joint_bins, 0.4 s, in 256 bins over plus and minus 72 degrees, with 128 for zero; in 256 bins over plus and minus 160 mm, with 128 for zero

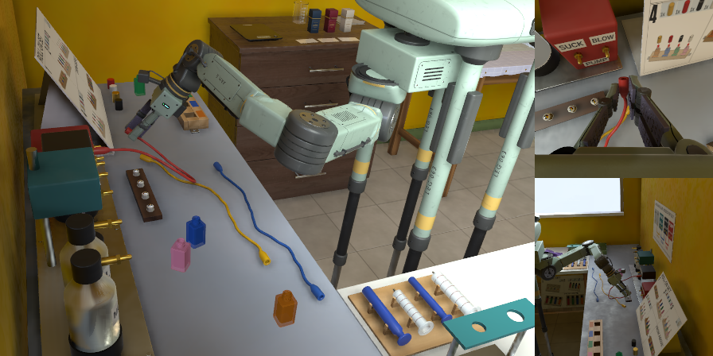R joints -37 100 79 121 110 75 -68, 732 -236 96, 57 -28 -77, -38 -93 5, 14. Torso joints 562. Base. Camera 985 868 674, -42 -74 -53, -89 44 9

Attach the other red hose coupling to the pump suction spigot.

140 131 131 89 94 152 139 0 128 128 128 128
